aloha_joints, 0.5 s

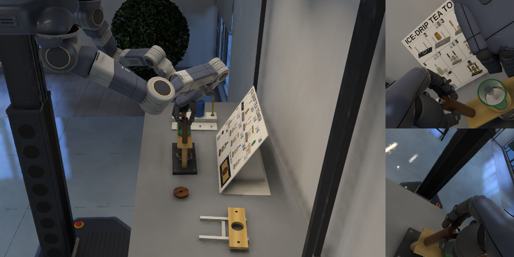R joints -2 64 -64 45 83 -111 -127, 449 -6 225, 1 0 -100, -99 11 -1, 17, tips 15 31 125, 24 63 125, 6 63 126, -10 40 66, -22 39 60. L joints 59 36 -95 113 10 -81 48, 448 135 221, 0 0 -100, -100 -1 0, 17, tips 15 -31 124, 24 -62 126, 6 -63 126, -10 -41 66, -21 -40 59. Torso joints 674. Base. Camera 384 -1288 939, 6 86 -50, 100 -6 2
[1.026, 0.623, -1.657, 1.977, 0.167, -1.413, 0.838, 0.18, 0.015, -0.031, 0.124, 0.024, -0.062, 0.126, 0.006, -0.063, 0.126, -0.010, -0.041, 0.066, -0.021, -0.040, 0.059, -0.042, 1.114, -1.124, 0.782, 1.441, -1.943, -2.210, 0.18, 0.015, 0.031, 0.125, 0.024, 0.063, 0.125, 0.006, 0.063, 0.126, -0.010, 0.040, 0.066, -0.022, 0.039, 0.060, 0.674, 0.000, 0.000, 0.000]

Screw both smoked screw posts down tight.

[1.141, 0.891, -1.715, 1.905, 0.769, -1.038, 0.194, 0.00, 0.018, -0.054, 0.116, 0.022, -0.048, 0.121, 0.005, -0.050, 0.120, -0.010, -0.041, 0.062, -0.021, -0.040, 0.056, 0.176, 0.954, -1.015, 1.069, 1.408, -1.735, -1.633, 0.00, 0.017, 0.050, 0.118, 0.022, 0.053, 0.122, 0.006, 0.054, 0.122, -0.010, 0.040, 0.061, -0.020, 0.040, 0.055, 0.673, 0.000, 0.000, 0.000]
